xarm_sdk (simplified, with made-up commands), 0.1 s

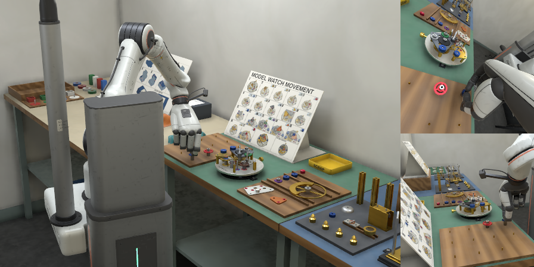R 372 -398 34, 5 -1 -100, -99 9 -5, 0, tips 24 52 155, 26 78 156, 10 64 89, -14 61 79, -31 60 72. Base. Camera -1591 372 872, 87 -36 -34, -38 -92 0
arm.set_servo_cartesian([371.9, -398.3, 34.4, -177.2, -0.2, -95.4])
arm.set_gripper_position(0)
arm.move_thumb(24.2, 52.2, 154.8)
arm.move_index(26.1, 77.8, 156.3)
arm.move_middle(9.5, 64.0, 88.9)
arm.move_ring(-14.1, 60.5, 79.3)
arm.move_little(-31.2, 59.7, 72.1)
base.move(0.0, 0.0, 0.0)

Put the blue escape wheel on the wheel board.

arm.set_servo_cartesian([371.7, -397.7, 31.7, -177.3, 0.0, -95.5])
arm.set_gripper_position(1)
arm.move_thumb(24.2, 53.2, 154.3)
arm.move_index(26.1, 76.8, 155.8)
arm.move_ring(-14.3, 60.8, 78.9)
arm.move_little(-30.7, 59.7, 72.2)
base.move(0.1, 0.0, 0.0)
